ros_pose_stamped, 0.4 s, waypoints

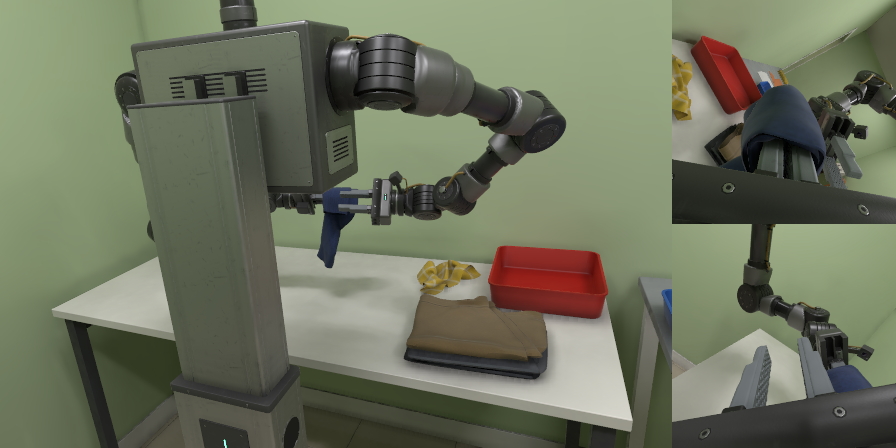R 344 -51 335, -22 97 5, 70 12 71, 28. L 457 16 311, 22 -97 -5, -64 -19 74, 4. Base. Camera -715 -499 636, 87 39 -30, 39 -92 -8
right_pose: {position: {x: 0.3440, y: -0.0508, z: 0.3354}, orientation: {x: -0.190, y: -0.661, z: -0.635, w: 0.351}}
right_gripper: {position: 0.0283}
left_pose: {position: {x: 0.4573, y: 0.0157, z: 0.3108}, orientation: {x: 0.703, y: -0.182, z: 0.317, w: 0.610}}
left_gripper: {position: 0.0040}
base: {forward: 0.0000, left: 0.0000, turn_left: 0.000}

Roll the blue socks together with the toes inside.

right_pose: {position: {x: 0.3441, y: -0.0510, z: 0.3352}, orientation: {x: -0.189, y: -0.662, z: -0.635, w: 0.350}}
left_pose: {position: {x: 0.4572, y: 0.0156, z: 0.3109}, orientation: {x: 0.703, y: -0.183, z: 0.318, w: 0.610}}
left_gripper: {position: 0.0000}
base: {forward: 0.0001, left: 0.0000, turn_left: 0.000}
